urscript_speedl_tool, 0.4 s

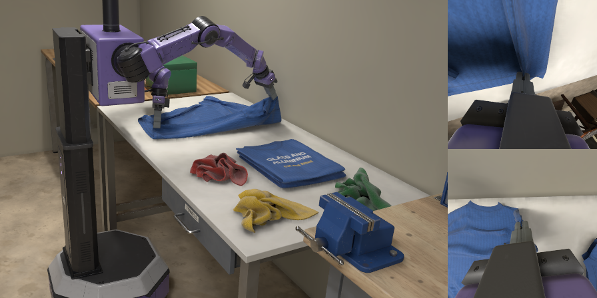R 244 595 2156, 45 83 33, 61 -2 -79, 3. L -248 703 1999, -3 96 -27, 14 -26 -96, 3. Base. Camera 1546, 2 37 93, 100 -5 0

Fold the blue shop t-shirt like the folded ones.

speedl(in_tool([0.009, -0.082, 0.009, 0.06, 0.06, 0.59]), a=5) # right
rq_move(240) # right
speedl(in_tool([-0.011, -0.002, 0.001, -0.16, 0.04, -0.13]), a=5) # left
rq_move(255) # left
set_base([0.000, 0.000, 0.000])
